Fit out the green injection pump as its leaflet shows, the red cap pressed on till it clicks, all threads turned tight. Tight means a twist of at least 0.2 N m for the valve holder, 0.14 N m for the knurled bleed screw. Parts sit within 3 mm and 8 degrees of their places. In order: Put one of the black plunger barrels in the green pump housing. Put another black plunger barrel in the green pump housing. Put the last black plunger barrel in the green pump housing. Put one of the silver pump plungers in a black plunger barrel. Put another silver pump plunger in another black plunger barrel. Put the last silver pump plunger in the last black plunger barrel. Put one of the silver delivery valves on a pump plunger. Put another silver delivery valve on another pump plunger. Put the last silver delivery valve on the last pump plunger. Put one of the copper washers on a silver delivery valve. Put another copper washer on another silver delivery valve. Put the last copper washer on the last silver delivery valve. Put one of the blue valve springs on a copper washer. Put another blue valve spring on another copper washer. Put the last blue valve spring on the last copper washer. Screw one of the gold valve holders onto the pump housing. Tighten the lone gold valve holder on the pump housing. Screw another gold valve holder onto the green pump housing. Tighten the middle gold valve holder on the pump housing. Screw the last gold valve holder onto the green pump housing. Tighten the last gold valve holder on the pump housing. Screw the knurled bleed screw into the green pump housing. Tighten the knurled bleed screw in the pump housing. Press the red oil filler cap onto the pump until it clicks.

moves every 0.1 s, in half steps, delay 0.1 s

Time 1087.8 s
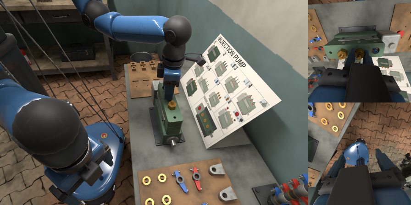C548 R466604281500600500445500417094e402568323 L516605355500600500523500597027e451555401

L499498502500516500500
hold
hold
L500498500500500500510
hold
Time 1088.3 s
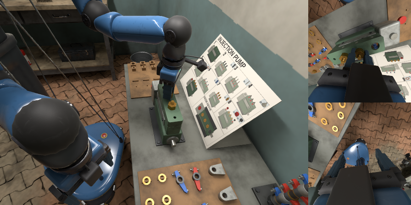C548 R466604281500600500445500417094e402568323 L516605355500600500536500593027e451555401

hold
hold
hold
L500500500
L500500500500482500500
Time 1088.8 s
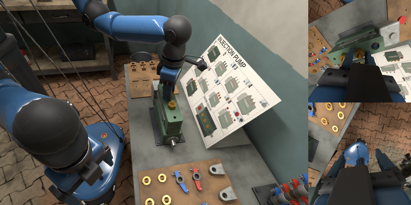C548 R466604281500600500445500417094e402568323 L516604355500600500536500593037e451555401

L499500502500448500500
L499500502500418500500
L500500500500402500500
L500500500500394500500
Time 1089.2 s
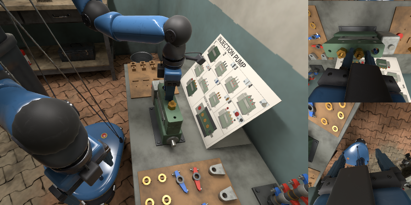C548 R466604281500600500445500417094e402568323 L516605355500600500472500596037e451555401

L500500500500390500500
L500500500500390500500
L500498500500390500500
L498498499500390500500
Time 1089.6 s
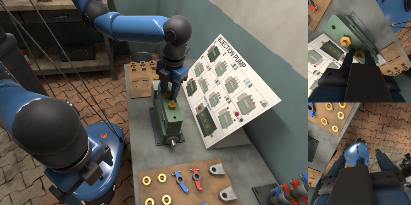C548 R466604281500600500445500417094e402568323 L516605355500600500415500552037e451555401

L498500499500390500500
L500500500500390500500
L500500500500390500500
L500498500500390500500
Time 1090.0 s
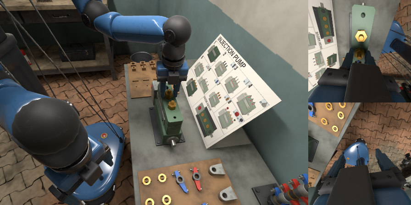C548 R466604281500600500445500417094e402568323 L516605355500600500404500472037e451555401

L500500500500390500500
L500500500500390500500
L499498502500390500500
L499498502500390500500
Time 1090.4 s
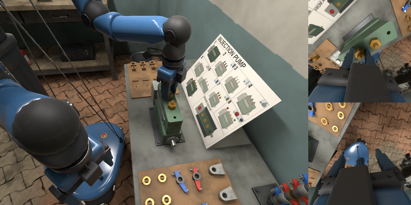C548 R466604281500600500445500417094e402568323 L516604355500600500457500410037e451555401

L500500500500390500500
L500500500500390500500
L500500500498390499500
L500500500498390499500
